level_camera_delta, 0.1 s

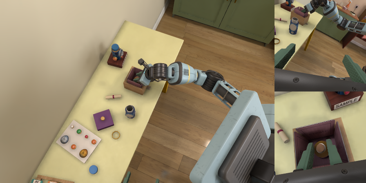R -34 1102 568, -57 78 25, 41 0 91, 29. L -7 948 27, 29 36 89, 95 -19 -24, 110. Camera 1179, -3 92 40, 100 3 0

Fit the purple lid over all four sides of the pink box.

R500497500500500500500 L500500500
